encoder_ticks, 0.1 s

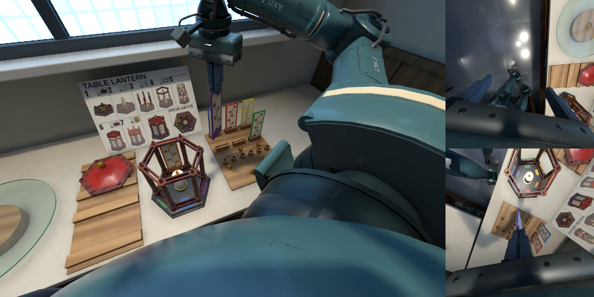R joints 107 77 -84 114 -77 109 -63, 368 -363 1142, 1 -1 -100, 98 22 0, 3. L joints 145 77 -111 122 -61 112 -87, 299 332 1200, -1 0 -100, 70 -71 0, 110. Torso joints 446. Base. Head -49 48. Camera 81 -60 1372, 44 -51 -74, -76 -66 0
3261,2921,1096,3342,1167,3287,1328,3,3703,2926,789,3439,1357,3319,1060,110,446,0,0,2048,1490,2590

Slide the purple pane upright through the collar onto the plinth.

3284,2855,1121,3370,1228,3299,1336,0,3703,2927,788,3440,1356,3319,1060,110,446,0,0,2048,1491,2590
